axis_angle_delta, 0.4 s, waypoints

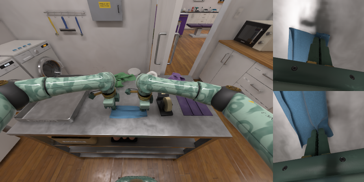R 471 -39 17, 4 1 -100, 100 0 4, 3. L 481 136 15, 1 -1 -100, 100 1 1, 2. Base. Head 0 45. Camera 162 0 477, 71 0 -71, 0 -100 0

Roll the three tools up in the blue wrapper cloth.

right position: 0.1 0.0 0.0; rotation: -0.67 0.74 -0.11 0.1; gripper: 0.5
left position: 0.0 0.0 0.4; rotation: 0.54 0.10 -0.84 0.6; gripper: 2.1
base: 0.0 0.0 0.0
head: -0.1 0.0
